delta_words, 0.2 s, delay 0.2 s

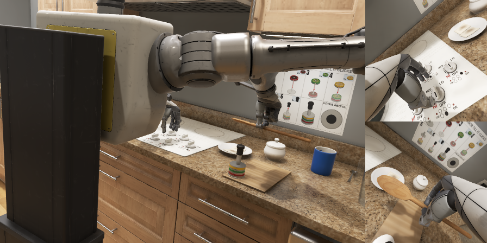R 314 252 1014, 0 100 0, 66 0 75, 0, tips 18 39 122, 19 61 124, 7 49 68, -11 47 60. L -20 354 1243, 0 100 0, -64 0 -77, 50, tips 13 -18 134, 25 -84 136, 7 -84 135, -11 -85 132. Base. Camera 424, 3 25 97, 99 -10 0

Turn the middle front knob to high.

R right 0 tipaway 0t497506498i501494497m500499501r500500500 L left 3 down 38 tipleft 1 close 1t500500500i500500500m500500500r500500500
